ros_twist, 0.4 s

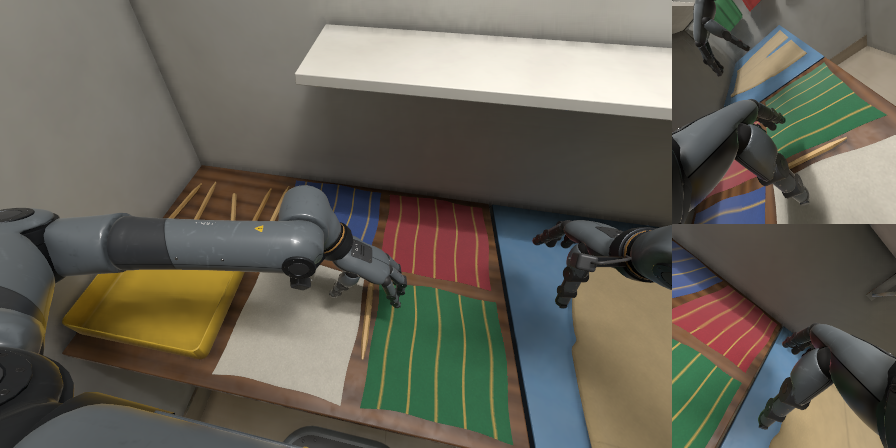R 462 -295 186, 0 0 -100, 100 -1 0, 96, tips 17 -13 122, 29 106 123, 6 107 125, -18 107 121. L 394 12 99, -3 -1 -100, -11 99 0, 96, tips 17 13 122, 29 -106 123, 6 -107 125, -18 -107 121. Base. Head 11 50. Camera 126 15 628, 62 13 -77, 20 -98 0

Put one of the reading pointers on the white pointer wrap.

right_twist: {linear: {x: 0.000, y: 0.000, z: 0.000}, angular: {x: 0.00, y: 0.00, z: 0.00}}
right_gripper: {position: 0.096}
right_thumb: {thumb_x: 0.000, thumb_y: 0.000, thumb_z: 0.000}
right_index: {index_x: 0.000, index_y: 0.000, index_z: 0.000}
right_middle: {middle_x: 0.000, middle_y: 0.000, middle_z: 0.000}
right_ring: {ring_x: 0.000, ring_y: 0.000, ring_z: 0.000}
left_twist: {linear: {x: -0.024, y: -0.035, z: 0.000}, angular: {x: 0.00, y: -0.06, z: -0.20}}
left_gripper: {position: 0.096}
left_thumb: {thumb_x: 0.000, thumb_y: 0.000, thumb_z: 0.000}
left_index: {index_x: 0.000, index_y: 0.000, index_z: 0.000}
left_middle: {middle_x: 0.000, middle_y: 0.000, middle_z: 0.000}
left_ring: {ring_x: 0.000, ring_y: 0.000, ring_z: 0.000}
cmd_vel: {linear: {x: 0.000, y: 0.000}, angular: {z: 0.000}}
head: {pan: 0.00, tilt: 0.00}
